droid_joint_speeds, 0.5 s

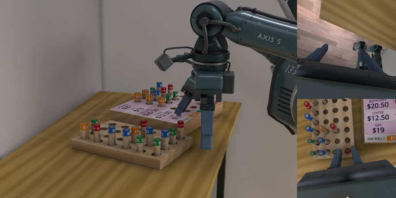R joints 115 38 -104 130 78 -87 -73, 410 -136 123, 46 -13 -88, -26 -97 0, 29. L joints 10 117 11 104 122 -102 18, 328 432 264, 0 0 -100, 0 -100 0, 110. Torso joints 259. Base. Camera 328 1312 583, 12 -95 -28, -99 -13 0

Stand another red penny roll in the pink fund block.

[-0.05, -0.02, -0.03, 0.00, -0.07, 0.02, 0.04, 0.74, 0.00, 0.00, 0.00, 0.00, 0.00, 0.00, 0.00, 0.00, 0.000, 0.000, 0.000, 0.000]
